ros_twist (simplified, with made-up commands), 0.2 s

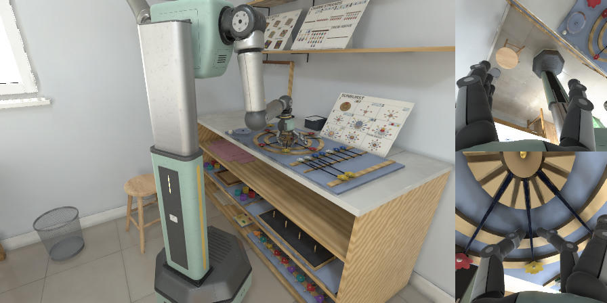R 432 -303 832, 2 -11 -99, 28 -95 11, 18, tips 0 -19 145, 23 102 130, 0 17 147, -23 101 130. L 411 330 1315, 0 0 -100, 0 -100 0, 126, tips 0 76 145, 23 -74 147, 0 -74 147, -23 -74 147. Base. Camera -792 -690 1308, 78 50 -38, 53 -85 -2

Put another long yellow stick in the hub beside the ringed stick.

right_twist: {linear: {x: 0.000, y: 0.002, z: 0.027}, angular: {x: 0.00, y: 0.00, z: 0.00}}
right_gripper: {position: 0.018}
right_thumb: {thumb_x: 0.000, thumb_y: 0.000, thumb_z: 0.000}
right_index: {index_x: 0.000, index_y: 0.000, index_z: 0.000}
right_middle: {middle_x: 0.000, middle_y: 0.000, middle_z: 0.000}
right_ring: {ring_x: 0.000, ring_y: 0.000, ring_z: 0.000}
left_twist: {linear: {x: 0.000, y: 0.000, z: 0.000}, angular: {x: 0.00, y: 0.00, z: 0.00}}
left_gripper: {position: 0.126}
left_thumb: {thumb_x: 0.000, thumb_y: 0.000, thumb_z: 0.000}
left_index: {index_x: 0.000, index_y: 0.000, index_z: 0.000}
left_middle: {middle_x: 0.000, middle_y: 0.000, middle_z: 0.000}
left_ring: {ring_x: 0.000, ring_y: 0.000, ring_z: 0.000}
cmd_vel: {linear: {x: 0.000, y: 0.000}, angular: {z: 0.00}}
